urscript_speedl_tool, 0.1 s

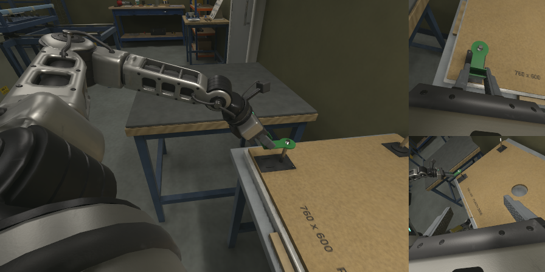R 362 92 -119, 0 58 81, 96 22 -16, 110. L 174 329 402, 69 71 9, 13 0 -99, 29. Base. Head 50 38. Camera 1228, 0 62 79, 100 0 0

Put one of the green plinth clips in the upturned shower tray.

speedl(in_tool([0.000, 0.000, 0.000, 0.00, 0.00, 0.00]), a=5) # right
rq_move(0) # right
speedl(in_tool([-0.085, -0.005, 0.085, 0.00, 0.00, 0.00]), a=5) # left
rq_move(255) # left
set_base([0.000, 0.000, 0.00])
set_head([0.00, 0.00])
